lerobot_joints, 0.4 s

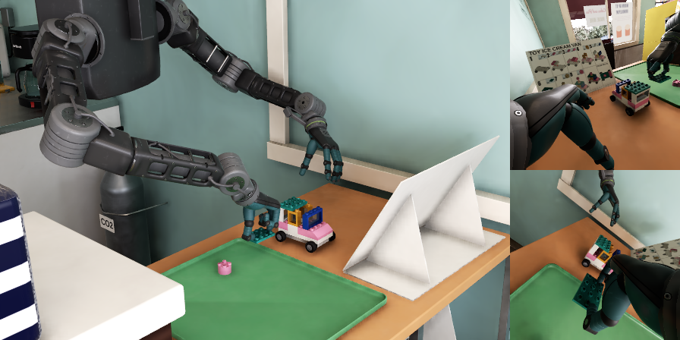R joints 56 50 -87 96 86 -36 -35, 487 -147 69, 1 0 -100, 33 94 1, 30, tips 16 17 108, 16 78 109, 6 44 64, -10 42 56. L joints 14 49 -32 98 82 -41 -12, 508 201 108, -8 -44 -90, -86 48 -16, 96, tips 15 12 123, 21 -106 124, 4 -106 126, -12 -106 122. Torso joints 472. Base. Camera 1085 -1497 776, -39 86 -34, 92 40 -3
{"right_j1.pos": 55.7, "right_j2.pos": 50.4, "right_j3.pos": -86.7, "right_j4.pos": 95.8, "right_j5.pos": 86.3, "right_j6.pos": -36.0, "right_j7.pos": -34.8, "right_grip.pos": 31, "right_thumb_x.pos": 16.0, "right_thumb_y.pos": 16.5, "right_thumb_z.pos": 107.6, "right_index_x.pos": 16.0, "right_index_y.pos": 77.9, "right_index_z.pos": 108.8, "right_middle_x.pos": 6.5, "right_middle_y.pos": 44.3, "right_middle_z.pos": 63.5, "right_ring_x.pos": -9.8, "right_ring_y.pos": 42.3, "right_ring_z.pos": 56.0, "left_j1.pos": 14.1, "left_j2.pos": 49.3, "left_j3.pos": -32.2, "left_j4.pos": 97.8, "left_j5.pos": 82.4, "left_j6.pos": -41.3, "left_j7.pos": -12.4, "left_grip.pos": 100, "left_thumb_x.pos": 15.1, "left_thumb_y.pos": 12.1, "left_thumb_z.pos": 123.0, "left_index_x.pos": 21.1, "left_index_y.pos": -105.7, "left_index_z.pos": 124.2, "left_middle_x.pos": 3.6, "left_middle_y.pos": -105.7, "left_middle_z.pos": 125.5, "left_ring_x.pos": -12.1, "left_ring_y.pos": -106.3, "left_ring_z.pos": 122.1, "t1.pos": 471.9, "forward.pos": 0.0, "left.pos": 0.0, "turn_left.pos": 0.0}

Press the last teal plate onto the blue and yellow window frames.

{"right_j1.pos": 62.0, "right_j2.pos": 38.3, "right_j3.pos": -85.0, "right_j4.pos": 89.1, "right_j5.pos": 84.6, "right_j6.pos": -43.1, "right_j7.pos": -27.7, "right_grip.pos": 15, "right_thumb_x.pos": 16.2, "right_thumb_y.pos": 21.2, "right_thumb_z.pos": 106.6, "right_index_x.pos": 16.2, "right_index_y.pos": 73.4, "right_index_z.pos": 108.1, "right_middle_x.pos": 6.5, "right_middle_y.pos": 44.7, "right_middle_z.pos": 63.1, "right_ring_x.pos": -10.8, "right_ring_y.pos": 42.9, "right_ring_z.pos": 55.7, "left_j1.pos": 14.1, "left_j2.pos": 49.4, "left_j3.pos": -32.2, "left_j4.pos": 98.0, "left_j5.pos": 82.4, "left_j6.pos": -41.4, "left_j7.pos": -12.2, "left_grip.pos": 100, "left_thumb_x.pos": 15.1, "left_thumb_y.pos": 12.0, "left_thumb_z.pos": 123.1, "left_index_x.pos": 21.1, "left_index_y.pos": -105.7, "left_index_z.pos": 124.2, "left_middle_x.pos": 3.7, "left_middle_y.pos": -105.9, "left_middle_z.pos": 125.5, "left_ring_x.pos": -12.5, "left_ring_y.pos": -106.9, "left_ring_z.pos": 121.5, "t1.pos": 470.7, "forward.pos": -0.1, "left.pos": 0.0, "turn_left.pos": 0.0}
